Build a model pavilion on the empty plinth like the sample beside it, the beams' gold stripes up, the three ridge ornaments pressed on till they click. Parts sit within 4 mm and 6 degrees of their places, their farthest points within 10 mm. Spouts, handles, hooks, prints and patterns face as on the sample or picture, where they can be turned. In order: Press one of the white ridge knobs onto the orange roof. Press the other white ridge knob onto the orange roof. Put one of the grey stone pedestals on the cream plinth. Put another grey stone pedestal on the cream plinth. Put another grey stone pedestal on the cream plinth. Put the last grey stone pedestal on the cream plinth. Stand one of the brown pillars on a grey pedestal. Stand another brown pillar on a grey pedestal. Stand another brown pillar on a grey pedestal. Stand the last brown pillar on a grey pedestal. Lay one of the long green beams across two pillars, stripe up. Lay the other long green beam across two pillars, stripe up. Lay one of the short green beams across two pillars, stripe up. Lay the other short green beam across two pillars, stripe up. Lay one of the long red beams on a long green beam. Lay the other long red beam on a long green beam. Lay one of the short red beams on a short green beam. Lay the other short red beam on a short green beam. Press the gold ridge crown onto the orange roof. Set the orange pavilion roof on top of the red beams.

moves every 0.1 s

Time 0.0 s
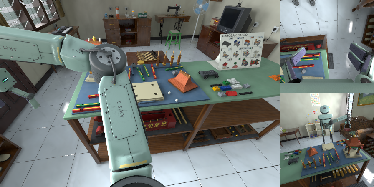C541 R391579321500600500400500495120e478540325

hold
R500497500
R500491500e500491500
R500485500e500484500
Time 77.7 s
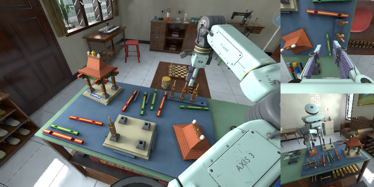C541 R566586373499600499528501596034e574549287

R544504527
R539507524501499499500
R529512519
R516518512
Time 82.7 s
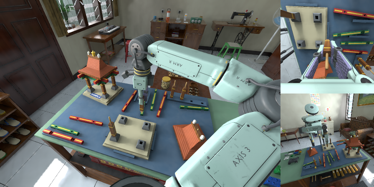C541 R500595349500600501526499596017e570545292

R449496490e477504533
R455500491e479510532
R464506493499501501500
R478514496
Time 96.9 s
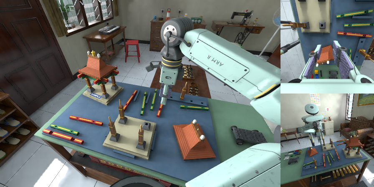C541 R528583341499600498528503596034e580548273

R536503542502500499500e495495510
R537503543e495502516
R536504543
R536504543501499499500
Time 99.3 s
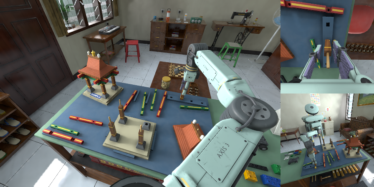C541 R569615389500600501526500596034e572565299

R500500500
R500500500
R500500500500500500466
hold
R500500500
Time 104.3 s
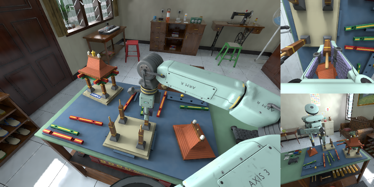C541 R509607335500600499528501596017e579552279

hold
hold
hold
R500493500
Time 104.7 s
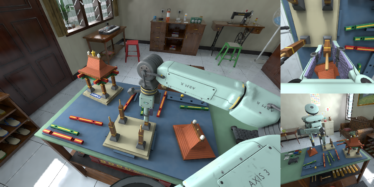C541 R509607335500600499529501596028e579552279

R500482500
R501468500
R501455500
R501451502500501499500
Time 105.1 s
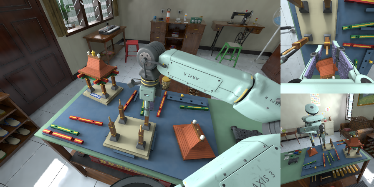C541 R509595335500600499529501596028e578547278

R501458505500504499500
R503470512500509500500
R505485519500514500500
R506496523500518500500
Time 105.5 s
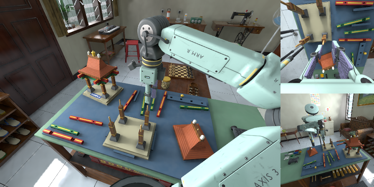C541 R510581340500600500541500591028e574540279

R506503524500519500500
R506509524500519500500e495502512
R506516525501519500500e499514517
R507522525501520500500e500515515
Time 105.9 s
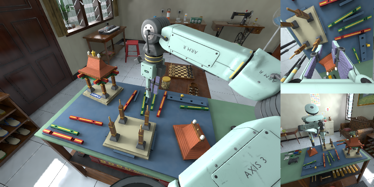C541 R513585350500600499565501576028e572541285

R507524525501520500500e498509512
R506523524501519499500e496506512
R506523524501519499500e496505511
R506524524501519500500
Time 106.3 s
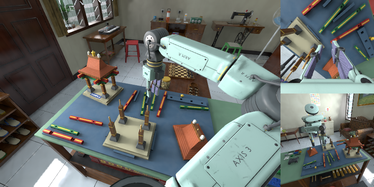C541 R516595361500600500584500554028e571544290

R507524524501519500500
R506523525501519500500
R506523525501519500500
R506523524501519500500
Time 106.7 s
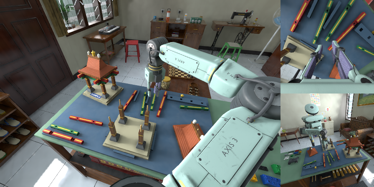C541 R519605372500600500596500528028e568547296

R506523524501519500500
R506523524501519500500
R506524525501519500500
R507523524501518500500
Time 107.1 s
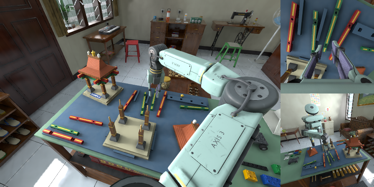C541 R521615382500600500600500500028e565552303

R507523524500518500500
R505522519500515500500
R502522512501510500500
R501517506501505500500
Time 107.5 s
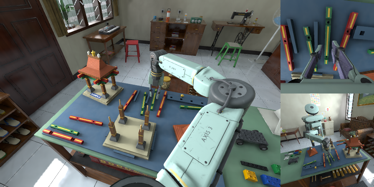C541 R524625390500600500598500479028e562557308

hold
hold
hold
R500500500
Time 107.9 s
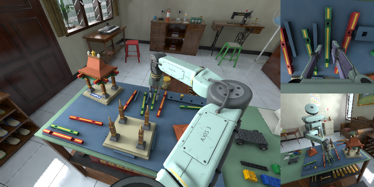C541 R524627391500600500597500477028e562558309

R500504501
R500510501
R500514501
R500514501
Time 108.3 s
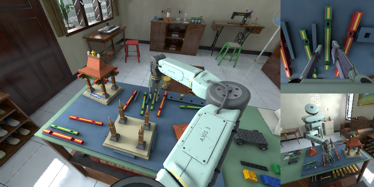C541 R524631391500600500597500477028e562560309

R500510500
hold
hold
hold
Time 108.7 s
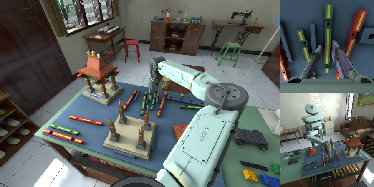C541 R524633391500600500597500477028e562561310

R500500500501500500472
hold
hold
hold
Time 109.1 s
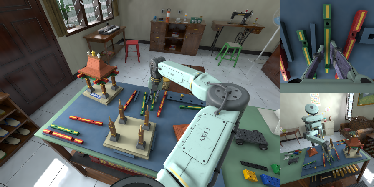C541 R524633391500600501597500477016e562561309

hold
hold
hold
hold
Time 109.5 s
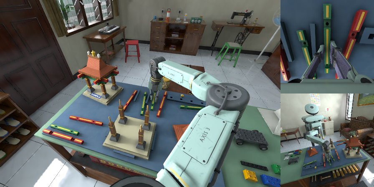C541 R524633391500600501597500477015e562561309

R499494500
R499484499500499500500
R496473492500495500500
R491466481499489500500
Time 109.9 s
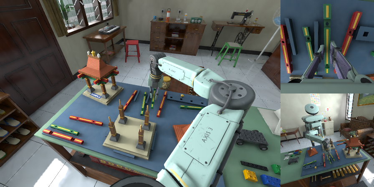C541 R522625389500600501598501482015e562558308

R486462473499484500500
R485459469500482500500
R484459467500481500500
R483458466499481500500e507489485
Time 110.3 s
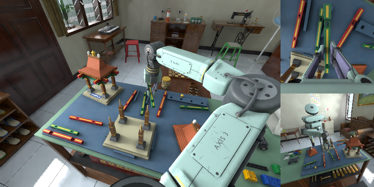C541 R516608375500600502600500509015e566548300

R483458467499481500500e507498490
R484459468499481500500e505494490
R484459468499481500500
R484460469499482500500
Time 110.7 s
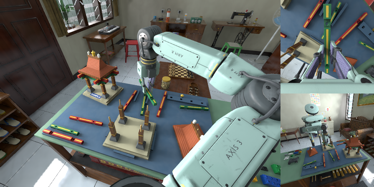C541 R509590361500600502593499536015e568545295

R485467471499483500500
R487476472499484500500
R486484472499483500500
R485492470499482500500
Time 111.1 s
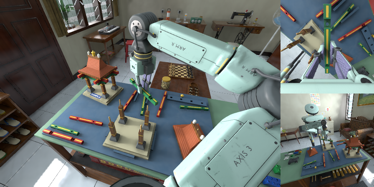C541 R503581351500600502583499555015e568541291

R484495468499481500500
R484496467499481501500
R484496468499481501500
R483496468499481500500
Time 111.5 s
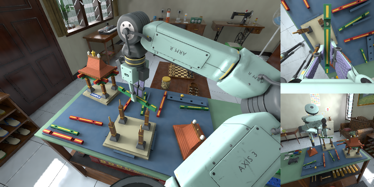C541 R496579335499600501562500579015e570542289

R483495467499481500500e500497498
R483495467499481500500e499495497
R485499469499482500500
R485504470499483500500
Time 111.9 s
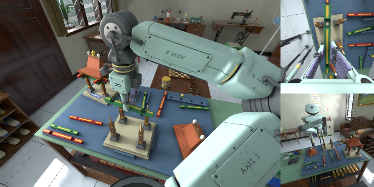C541 R489577321500600501538499593015e570541289

R488510476500486501500
R493517486500491501500
R497517493
R498509498499499500500
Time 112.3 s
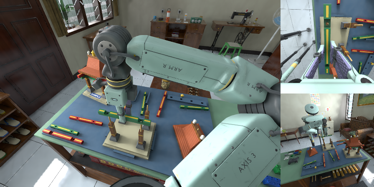C541 R486583316499600501527500596015e570544290

R500502500
R500500500
hold
R500502500500501500500
R501506500500502499500
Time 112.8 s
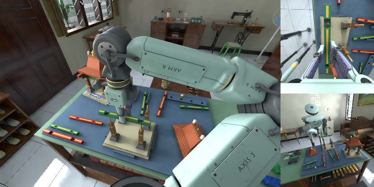C541 R486584316499600500527500596015e570544291

R502509500500502499500
R501510500
R500513500
R500518500
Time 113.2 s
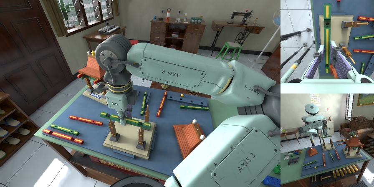C541 R486588316499600500529500596015e571546291

R500521500
R500522500
R500519500
R500516500
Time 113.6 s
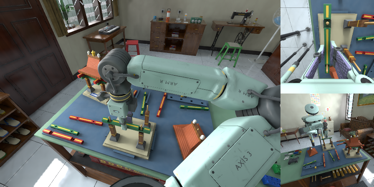C541 R486596316501600500529500596015e572549292

R500512500
hold
R500507500
R500504500
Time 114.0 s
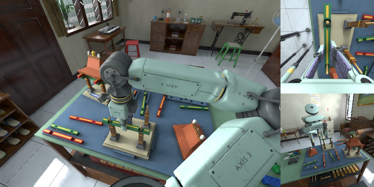C541 R486597316500600501529500596015e572550291

R500503500
hold
hold
R500503500499500500517
hold
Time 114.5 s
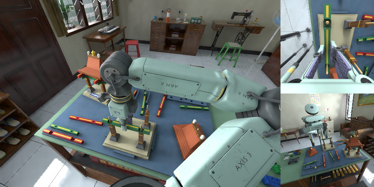C541 R486597316499600500529500596017e572550291

hold
hold
hold
hold
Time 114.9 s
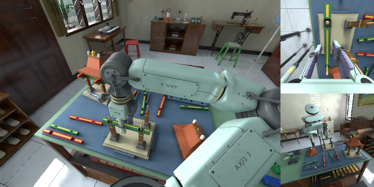C541 R486598316499600500529501596032e572550291

R500493500
R501482500
R502476504501497500500
R504476511500491500500
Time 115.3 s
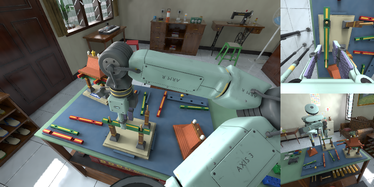C541 R487590317499600500526500597032e572548291

R505483518500485500500
R507493522500482500500e497508509
R508501524500481499500e499499502
R508505524500481499500e499500502
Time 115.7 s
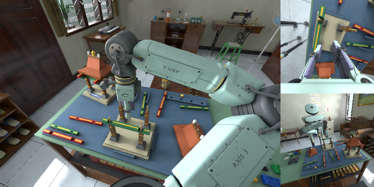C541 R490588326500600500499500600032e571550293

R507509523500481500500e500503502
R507513524500481500500e500502501
R508515525501481500500e500506503
R508516524501481500500
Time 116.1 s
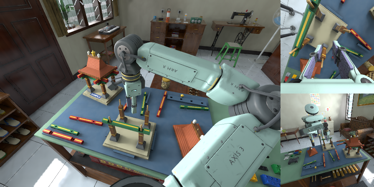C541 R493593336500600499474501597032e571551295

R507517523501481500500e500511506
R507517523501480500500e499501502
R508516524501480500500e499503503
R508516524500481500500
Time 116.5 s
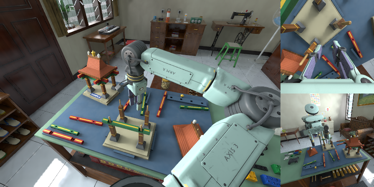C541 R497601347499600500445500583032e571555297

R507517524500481500500
R507516524501480500500
R508516524501480500500
R508516524501481500500
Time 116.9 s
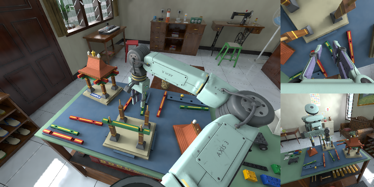C541 R500608358499600500423500564032e569562301

R508517524500481500500
R507517523500481500500
R507519524501480500500
R508518524501480500500
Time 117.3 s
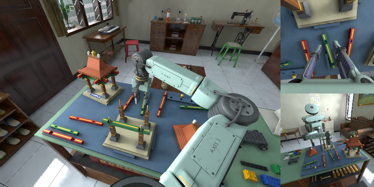C541 R503616368499600499408499539032e567568305

R507518523501481500500
R506517523501482500500
R505519519501485500500
R504520512501490499500
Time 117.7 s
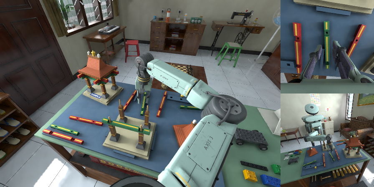C541 R506624377499600499401499515032e565572309

R502517506500495499500
R501508502
R500501500
hold
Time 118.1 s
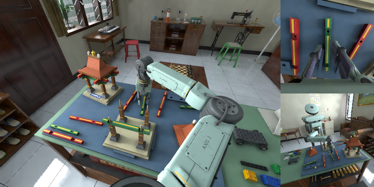C541 R506627378500600499401500513032e564574309

hold
R500506501
R501512501501500501500
R501515501
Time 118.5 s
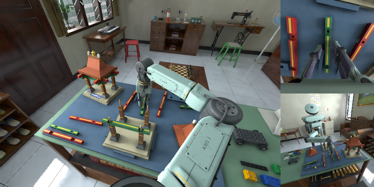C541 R506630378499600500401499513032e565575309

R500513500
R499508500
R500502500
hold
hold
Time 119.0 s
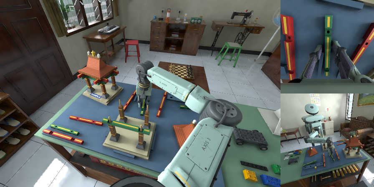C541 R506633378499600500401499513032e565577309

R500500500500500500468
hold
hold
hold
